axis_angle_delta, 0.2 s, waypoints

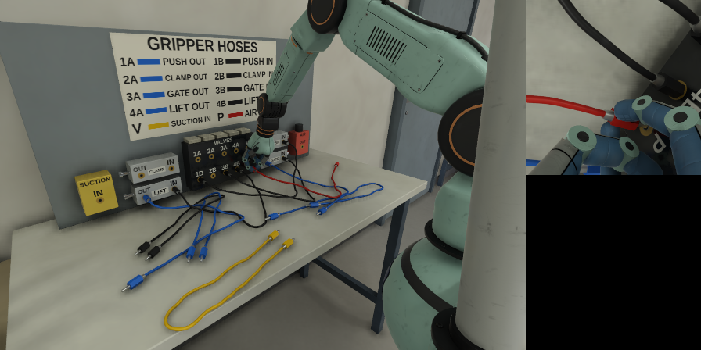R 646 -85 58, 35 1 -94, 93 1 35, 19, tips 0 28 100, 12 3 142, -12 3 142. Base. Camera -104 485 413, 72 -58 -37, -63 -78 -1

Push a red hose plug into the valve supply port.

position: 0.2 -0.1 -0.2; gripper: 0.4; thumb: 0.0 0.0 0.0; index: -1.4 -0.1 -0.7; middle: 1.4 -0.1 -0.7
